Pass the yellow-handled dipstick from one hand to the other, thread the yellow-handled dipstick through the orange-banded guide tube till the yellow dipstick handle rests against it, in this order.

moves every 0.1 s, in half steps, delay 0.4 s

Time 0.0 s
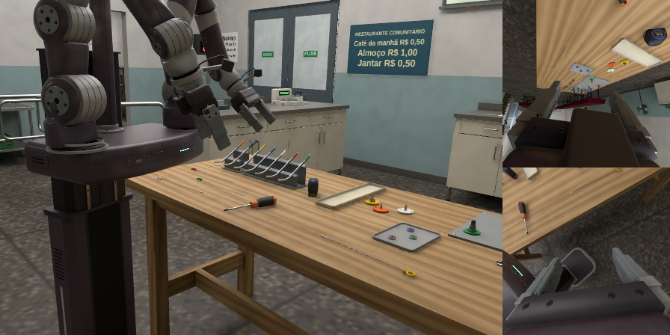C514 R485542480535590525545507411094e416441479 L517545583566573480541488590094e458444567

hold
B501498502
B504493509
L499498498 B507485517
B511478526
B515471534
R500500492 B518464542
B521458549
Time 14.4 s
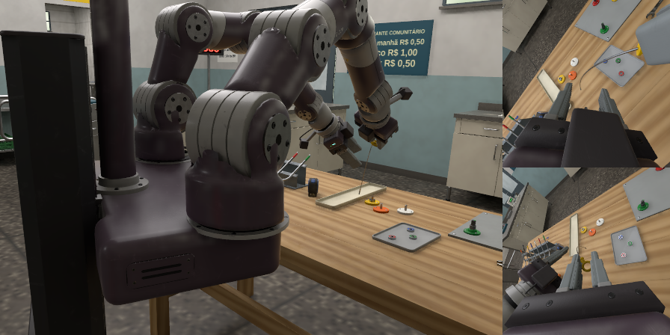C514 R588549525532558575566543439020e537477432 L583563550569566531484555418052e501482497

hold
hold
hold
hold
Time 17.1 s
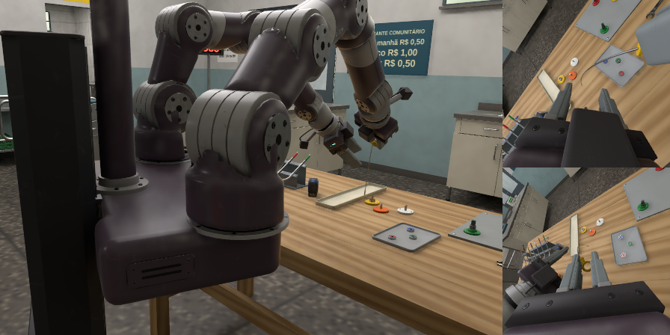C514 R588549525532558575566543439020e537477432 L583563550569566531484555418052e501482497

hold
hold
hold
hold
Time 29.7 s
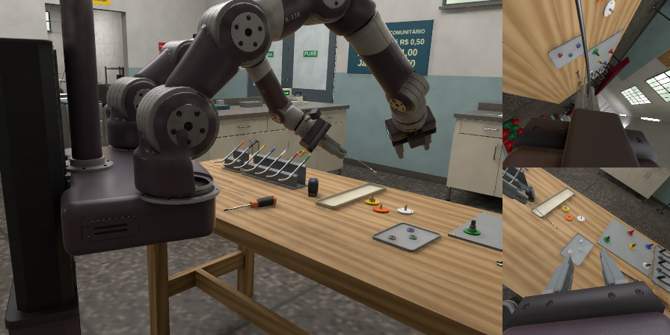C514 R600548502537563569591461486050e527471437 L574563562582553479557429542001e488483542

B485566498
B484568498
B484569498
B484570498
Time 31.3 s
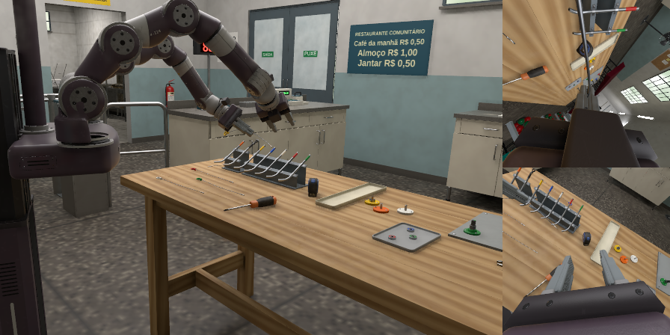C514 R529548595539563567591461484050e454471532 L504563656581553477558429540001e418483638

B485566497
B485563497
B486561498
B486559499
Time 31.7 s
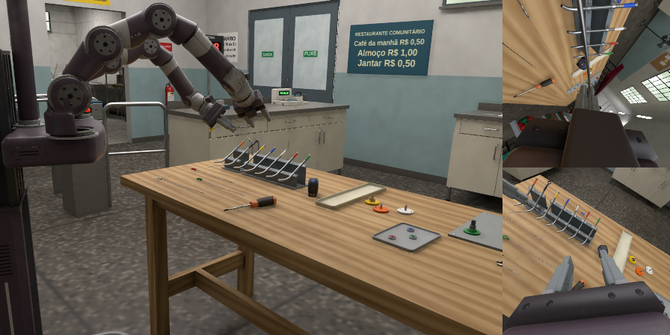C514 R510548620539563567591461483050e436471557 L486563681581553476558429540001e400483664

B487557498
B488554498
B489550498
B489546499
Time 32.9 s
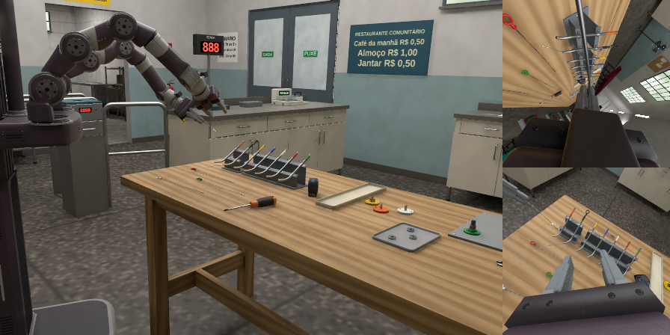C514 R471548674540563567590461482050e395471614 L448563736581553475559429539001e361483721

B497512500
B498508500
hold
B499504496
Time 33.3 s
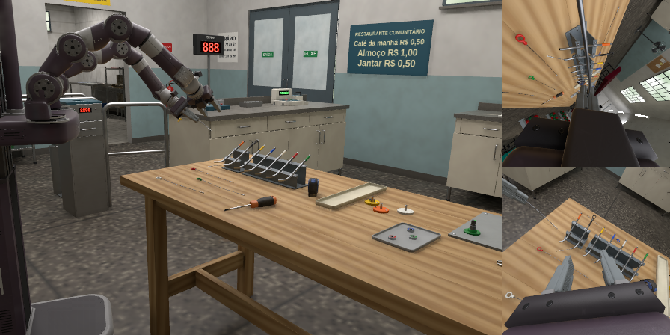C514 R464549684541563566590461481050e388471623 L441563746581553475559429539001e355484730

B498508488
B497515479
B496522471
B494529462
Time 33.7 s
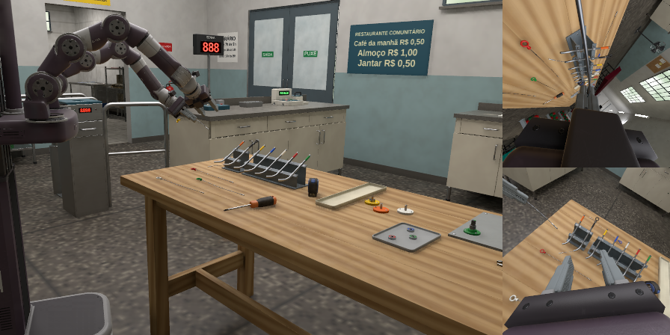C514 R462548687541563566590461481050e386471626 L439563749581553475559429539001e352483734

B493536453
B492541445
B492546438
B491551433
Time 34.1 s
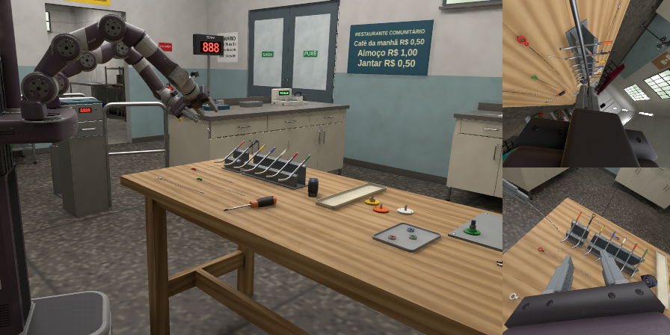C514 R461548682544563564589462476050e382471626 L442563745579553470561429535001e354483736

B491554428
B491557424
B490559421
B490561419
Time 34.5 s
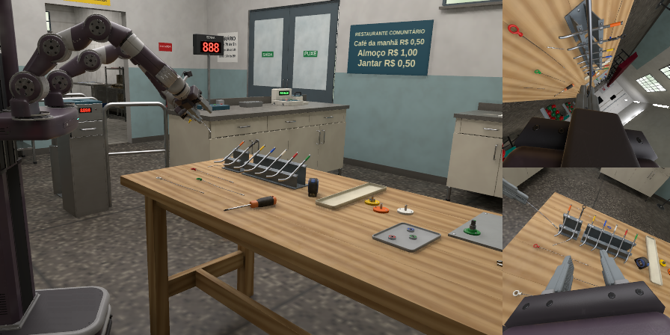C514 R457548671554563556584461462050e369471629 L447563737573553458566429525001e360483741

B490562419
B490562419
B490559421
B491558423
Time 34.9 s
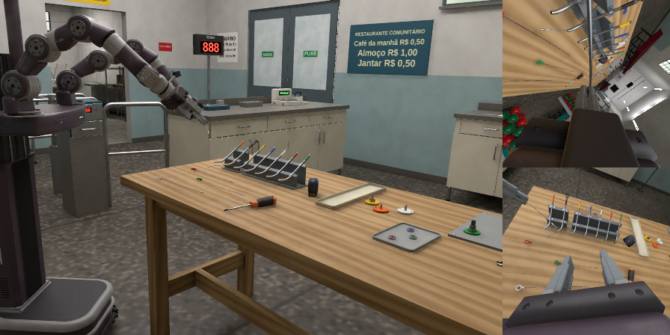C514 R448548657565563542573461444050e353471635 L454563723562553442570429509001e369484747

B491555427
B491551432
B492546438
B493542444
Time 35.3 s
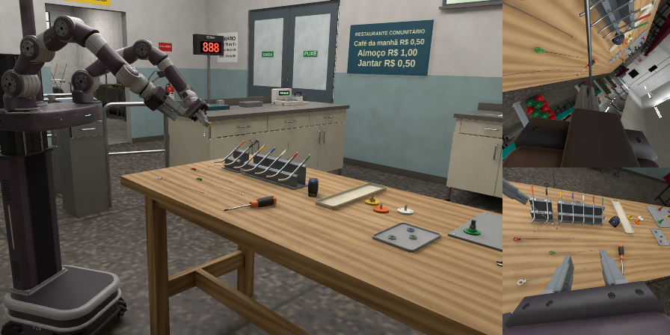C514 R435548645574563525558461428050e337471646 L456563707546553429570429492001e380484750

B493536452
B494530460
B495523469
B496516478
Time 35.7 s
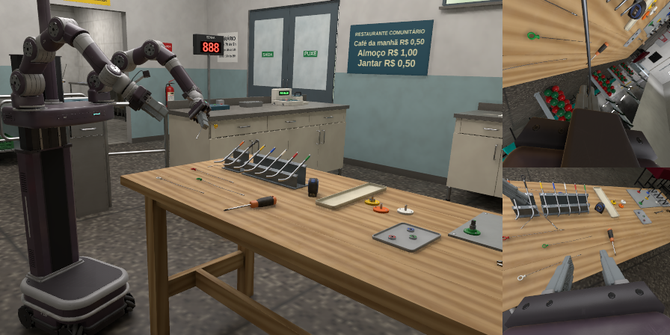C514 R422548637577563509541461418050e327471658 L456563693530553421567429478001e390484751

B498510487
hold
B499504498
B497509497
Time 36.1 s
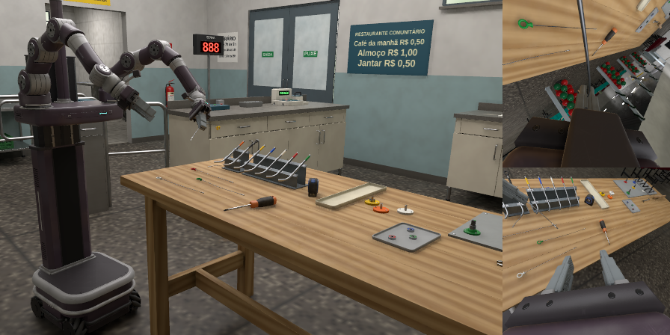C514 R413548634578563500531461413050e322471667 L454563685520553418564429470001e396483751

B496515495
B495520494
B493525492
B492530490
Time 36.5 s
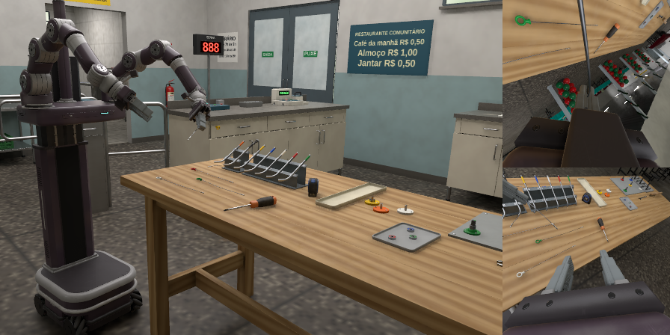C514 R411549633578563498528461412050e321471669 L454563683518553417563429468001e397484751

B491535488
B490540486
B489545485
B488549483
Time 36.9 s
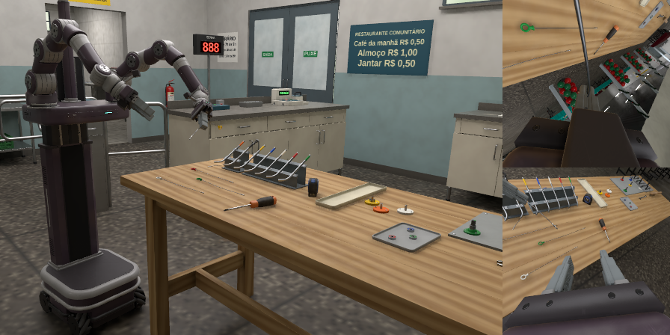C514 R412548639578563496527461412050e323471676 L456563689517553417562429467001e401483757

B487553482
B486557481
B485560480
B484562479
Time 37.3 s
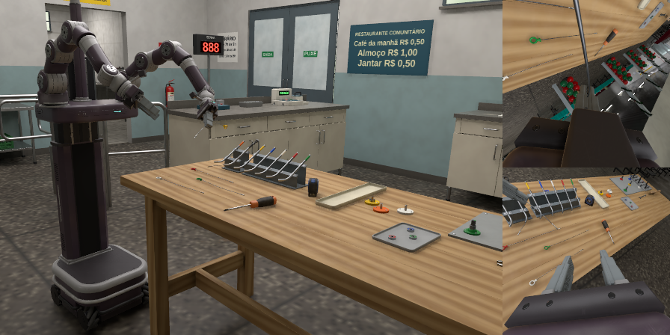C514 R415549648578563494524462411050e327471691 L459563696514553417561429465001e409483769

B484566477
B484568477
B483569476
B482571476
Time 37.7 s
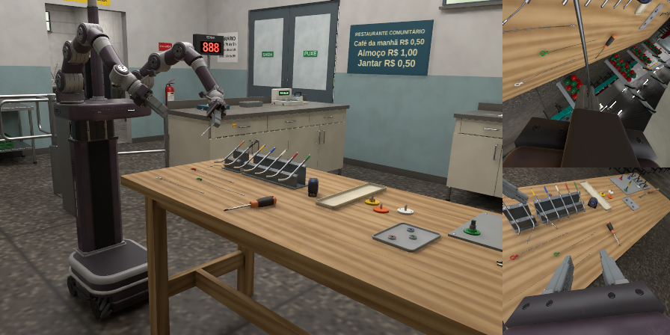C514 R419548663577563489519461410050e334471712 L467563709509553416559429461001e420483784

B482571476
B483572476
B483572475
B482572475
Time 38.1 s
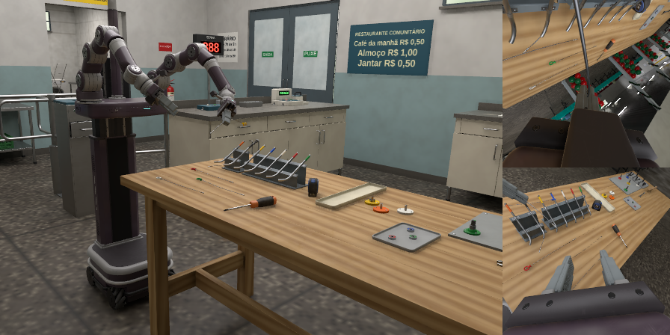C514 R427549684576563483512461408050e345471736 L478563726503553415556429457001e435484802

B482571476
B483570477
B483569477
B484566477
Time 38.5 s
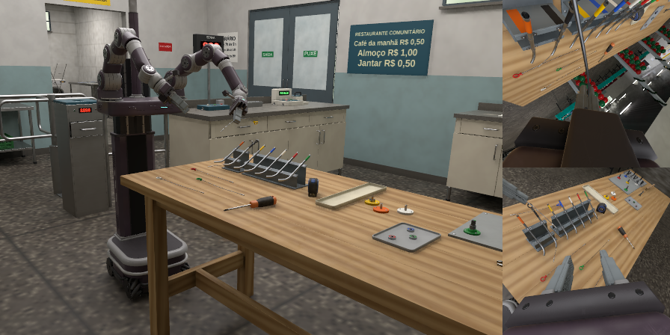C514 R436548703575563478505461408050e358471761 L490563741496553415552429453001e453484820

B485563478
B485561479
B485558480
B486554482
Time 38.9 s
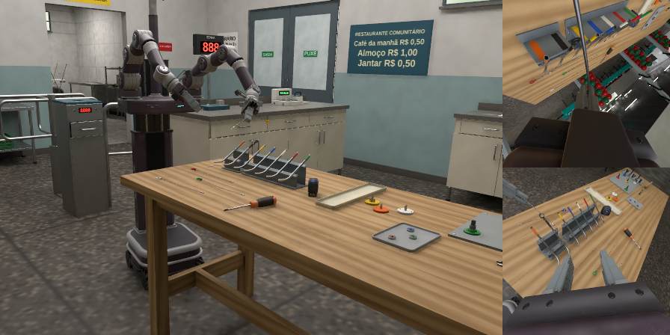C514 R445548719573563473499461408050e372471784 L501563753491553416549429450001e471484837

B487551483
B488547484
B490542485
B491538487
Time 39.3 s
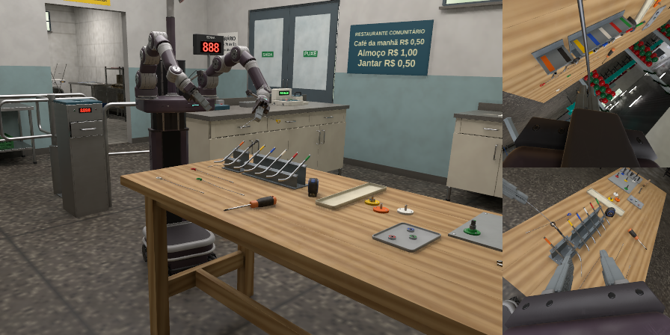C514 R456548736571563468492461408050e386471804 L514563766485553417546429446001e488484850

B492533489
B493527491
B494522493
B495517494
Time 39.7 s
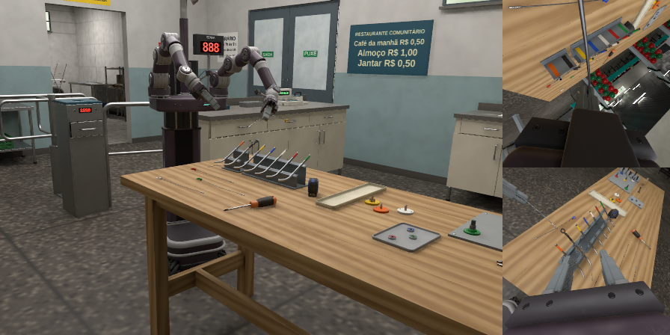C514 R464548747569563464488461409050e397471818 L524563775481553418543429444001e502484859

B497512496
B498506498
hold
hold
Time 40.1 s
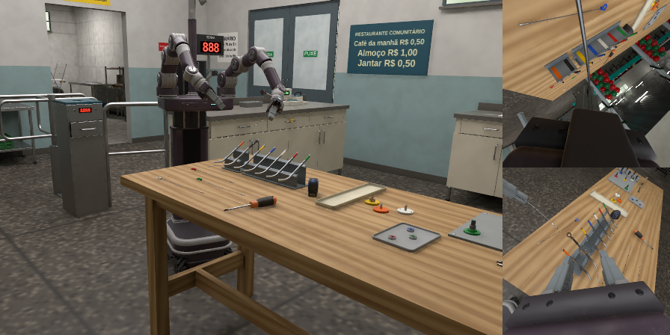C514 R469548753568563462485461409050e405471827 L529563779478553418541429443001e510483865

hold
hold
hold
hold
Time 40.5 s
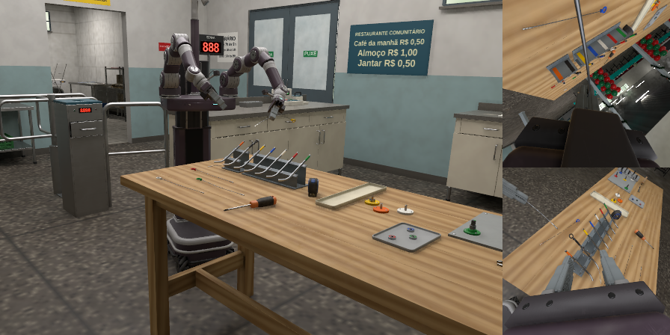C514 R470549755568563462484461409050e406471829 L531563781478553418541429443001e513484866

hold
hold
L491506498
L484518496502502499500
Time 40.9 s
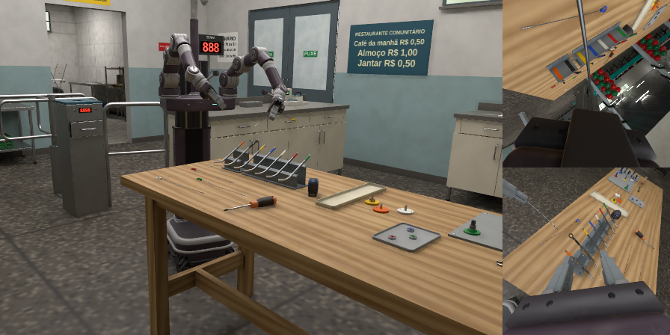C514 R470548755568563462484461409050e406471829 L531563781478553418541429443001e513483866

L476532495
L469542492503502497500
L464546490503504497500
L466544491503504497500
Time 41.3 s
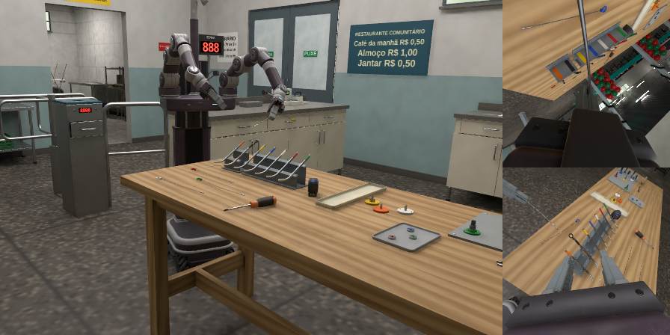C514 R470548755568563462484461409050e406471829 L530564780478553418541429443001e512484866

L473536493
L482522497502502499500
L490510501
hold
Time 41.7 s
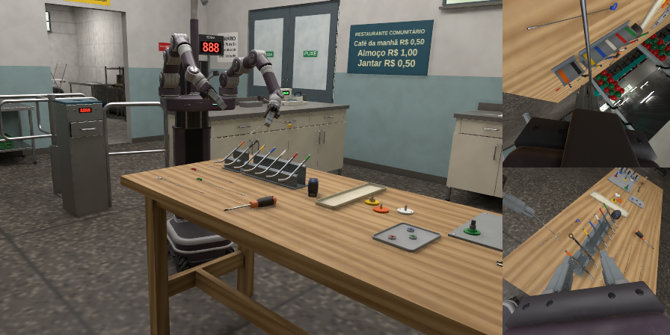C514 R470548755568563462484461409050e406471829 L525572778477555420538430440001e511489862

hold
hold
hold
hold
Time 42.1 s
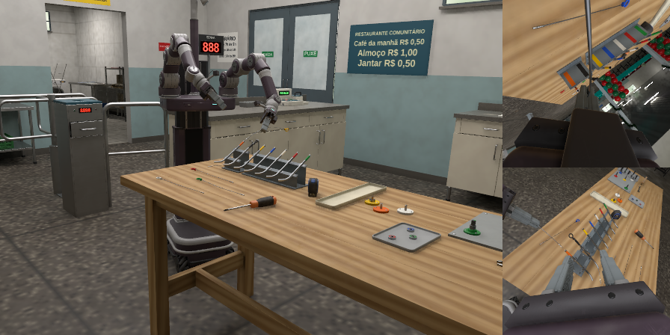C514 R470548755568563462484461409050e406471829 L521579777475557422537431438001e510493860

L493500498
L490502495
L490504495
L490504493
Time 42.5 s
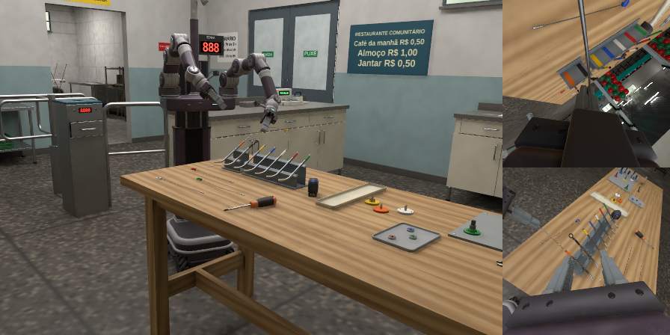C514 R470548755568563462484461409050e406471829 L521578777476557422537431438001e510492860

L487506491
L485506490
L482510487499500498500
L479512483500500494500
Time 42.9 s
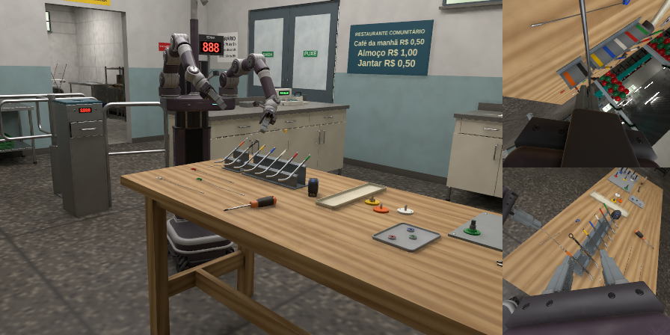C514 R470548755568563462484461409050e406471829 L519579776475557422537431438001e509493859

L471512479503500489500
L466512475503502482500
L465514473504504478500
L464514471503504476500
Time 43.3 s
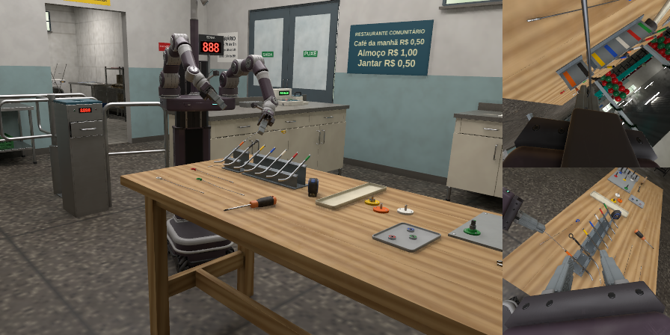C514 R470548755568563462484461409050e406471829 L516581773476557422536431438001e507495857

L464514471503502476500
L467512474504502478500
L476508482504502484500
R499498502 L484504488501500489500
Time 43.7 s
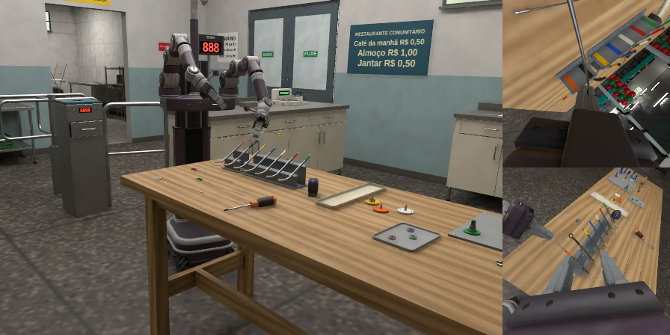C514 R470548755568563462484461409050e406471829 L510585767481562423527428436001e501497853

L493500496500500494500
hold
hold
L499498502
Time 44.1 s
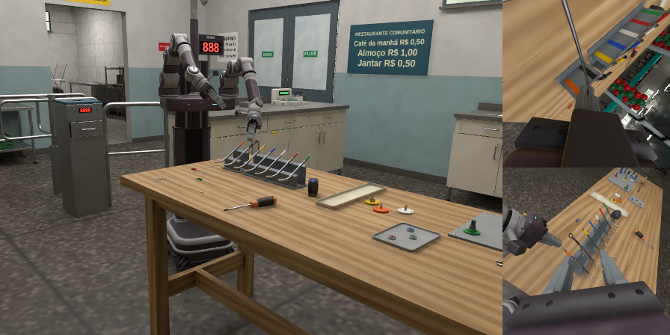C514 R470548755568563462484461409050e406471829 L504588761489566426516427433001e493499849

hold
hold
hold
hold
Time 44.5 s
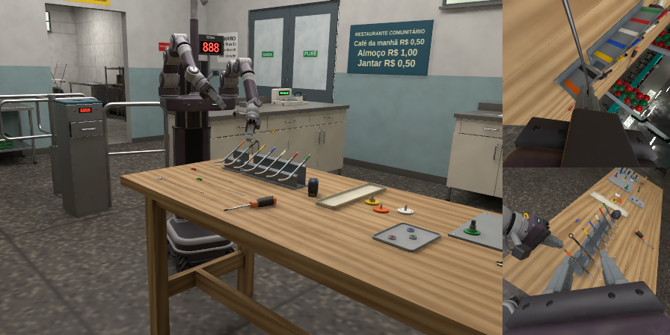C514 R470548755568563462484461409050e406471829 L503588760491567426513427433001e492499849

L499498502500500500540
L499498502500500500540
L499498502500500500530
hold
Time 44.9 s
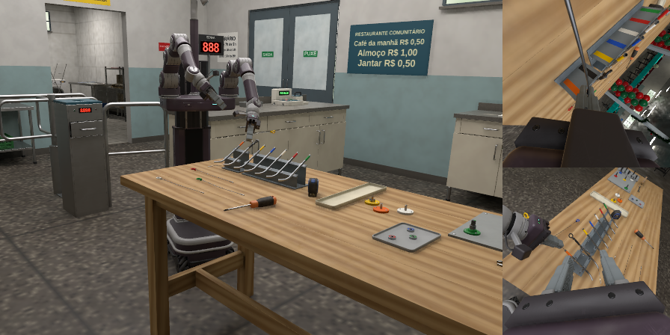C514 R470548755568563462484461409050e406471829 L503588760491567426513427433001e492499849

hold
hold
hold
L496492509499498502500
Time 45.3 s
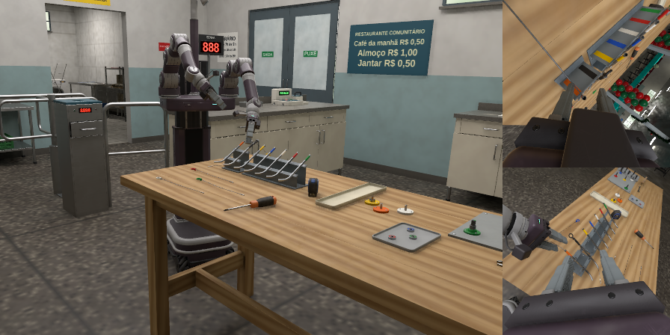C514 R470548755568563462484461409050e406471829 L502588760491567426513427433044e492499849

L491484519497496505500
L500484537495488512500
L519492557496480522500
L543508569496474528500
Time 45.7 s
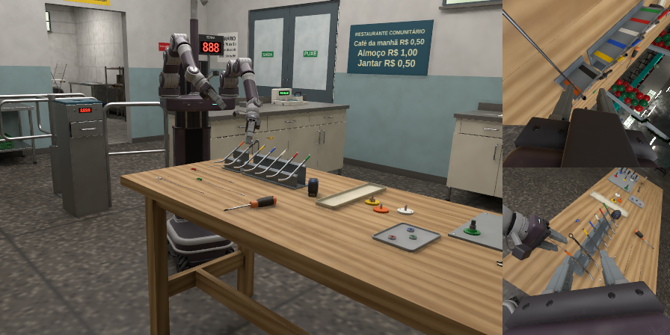C514 R470548755568563462484461409050e406471829 L502588760491567426513427433044e492499849

L561524574497470532500
L572532575498466536500
L574534576498466536500
L571532573497468534500
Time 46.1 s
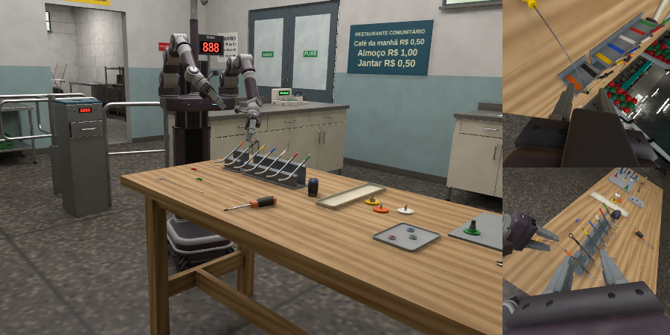C514 R470548755568563462484461409050e406471829 L505586769492563423529428437044e493494852

L563528567498472530500
L548520551498478521500
L530514533498486515500
L516508518500492508500
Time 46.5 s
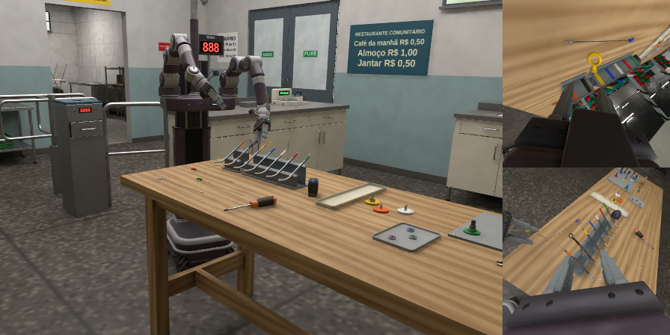C514 R470549755568563462484461409050e406471829 L518592783495560420557437448044e505496858

hold
hold
hold
hold
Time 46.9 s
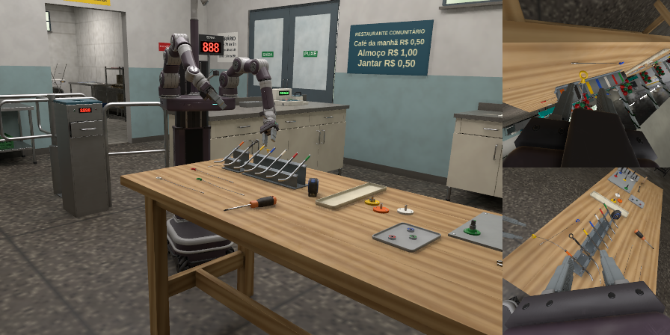C514 R470548755568563462484461409050e406471829 L530598795497558419576448461044e514500863

hold
hold
hold
hold
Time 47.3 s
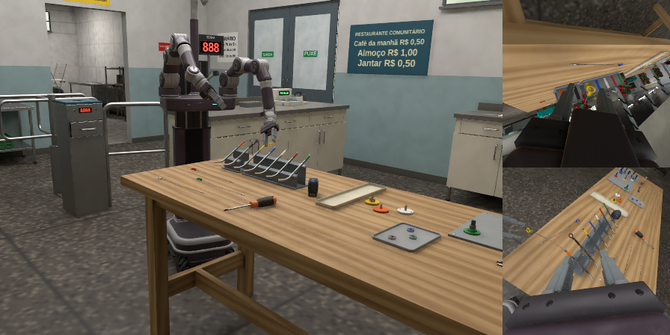C514 R470548755568563462484461409050e406471829 L530598795498558419577449461044e514500864

hold
hold
hold
hold
